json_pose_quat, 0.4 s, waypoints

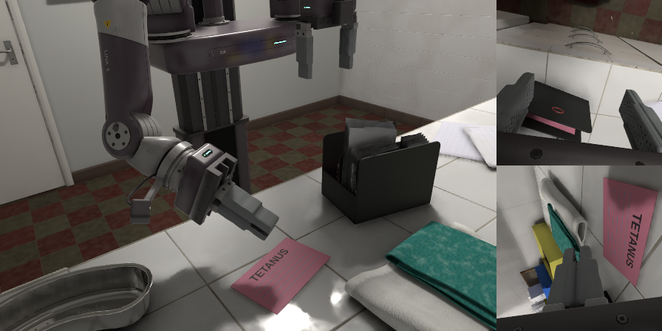R 603 -310 1046, 78 44 -44, -39 -20 -90, 5. L 414 -24 1173, 0 0 -100, 0 100 0, 94. Camera 933 -531 1332, -76 47 -45, 55 83 -6
{"right": {"position": [0.603, -0.310, 1.046], "rotation": [0.460, -0.728, 0.436, -0.262], "gripper": 0.005}, "left": {"position": [0.414, -0.024, 1.173], "rotation": [0.001, 0.000, -1.000, -0.001], "gripper": 0.094}}

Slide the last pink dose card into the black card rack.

{"right": {"position": [0.615, -0.302, 1.035], "rotation": [0.457, -0.730, 0.435, -0.263], "gripper": 0.059}}
